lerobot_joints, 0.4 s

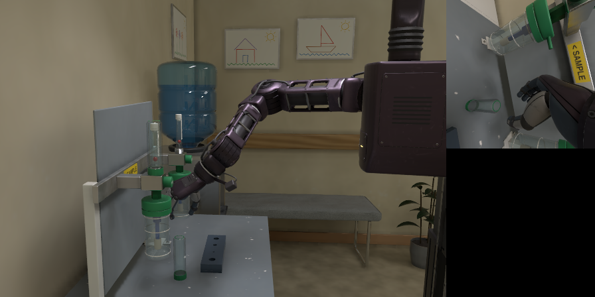R joints 91 23 -121 99 34 -53 59, 556 -31 186, 27 -32 -91, 77 64 0, 40, tips 13 13 104, 18 66 105, 4 66 105, -10 67 102, -24 69 92. Torso joints 743. Base. Camera 201 869 519, 26 -95 -16, -97 -26 0
{"j1.pos": 91.4, "j2.pos": 22.5, "j3.pos": -120.9, "j4.pos": 99.4, "j5.pos": 33.9, "j6.pos": -53.3, "j7.pos": 59.4, "grip.pos": 50, "thumb_x.pos": 12.7, "thumb_y.pos": 13.1, "thumb_z.pos": 104.5, "index_x.pos": 17.7, "index_y.pos": 66.1, "index_z.pos": 105.4, "middle_x.pos": 3.5, "middle_y.pos": 66.3, "middle_z.pos": 105.3, "ring_x.pos": -10.3, "ring_y.pos": 66.9, "ring_z.pos": 102.4, "little_x.pos": -23.5, "little_y.pos": 68.8, "little_z.pos": 91.8, "t1.pos": 743.1, "forward.pos": 0.0, "left.pos": 0.0, "turn_left.pos": 0.0}

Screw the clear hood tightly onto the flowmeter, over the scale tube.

{"j1.pos": 84.4, "j2.pos": 18.6, "j3.pos": -122.0, "j4.pos": 93.1, "j5.pos": 27.5, "j6.pos": -52.1, "j7.pos": 63.3, "grip.pos": 51, "thumb_x.pos": 12.9, "thumb_y.pos": 12.7, "thumb_z.pos": 104.5, "index_x.pos": 18.3, "index_y.pos": 66.4, "index_z.pos": 105.4, "middle_x.pos": 3.5, "middle_y.pos": 66.7, "middle_z.pos": 105.3, "ring_x.pos": -10.4, "ring_y.pos": 67.2, "ring_z.pos": 102.4, "little_x.pos": -23.5, "little_y.pos": 68.8, "little_z.pos": 91.8, "t1.pos": 741.8, "forward.pos": 0.0, "left.pos": -0.1, "turn_left.pos": 0.0}
